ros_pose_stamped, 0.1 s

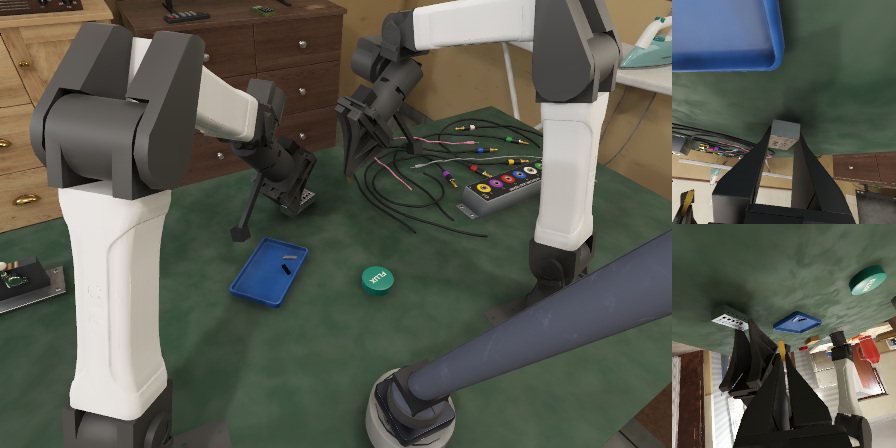R 377 -99 913, -20 74 -65, -97 -22 6, 5. L 427 0 823, 30 -54 -79, 87 50 -1, 29. Camera -145 192 1307, 67 -35 -66, -42 -91 5
right_pose: {position: {x: 0.3770, y: -0.0987, z: 0.9134}, orientation: {x: -0.699, y: 0.578, z: 0.345, w: 0.241}}
right_gripper: {position: 0.0047}
left_pose: {position: {x: 0.4268, y: -0.0001, z: 0.8233}, orientation: {x: 0.473, y: 0.818, z: -0.170, w: 0.279}}
left_gripper: {position: 0.0295}

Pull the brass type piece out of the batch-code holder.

right_pose: {position: {x: 0.3748, y: -0.0997, z: 0.9109}, orientation: {x: -0.698, y: 0.579, z: 0.345, w: 0.242}}
right_gripper: {position: 0.0000}
left_pose: {position: {x: 0.4286, y: -0.0007, z: 0.8186}, orientation: {x: 0.467, y: 0.821, z: -0.164, w: 0.283}}
left_gripper: {position: 0.0448}
